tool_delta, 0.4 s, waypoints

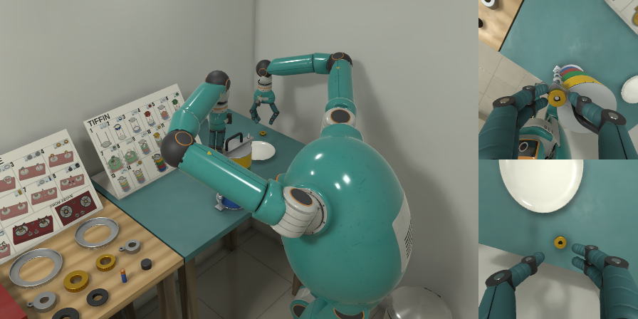R 109 1008 1762, 2 100 0, -93 2 38, 41, tips 0 -30 145, 12 29 147, -12 29 147. L -63 837 1275, 0 100 0, 19 0 98, 31, tips 0 24 145, 12 -23 147, -12 -23 147. Base. Camera 1945, 0 57 82, 100 0 0

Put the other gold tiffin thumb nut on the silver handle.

R503503558500500500501t500500500i500500500m500500500 L500500500500500500499t500500500i500501500m500500500 B500500500
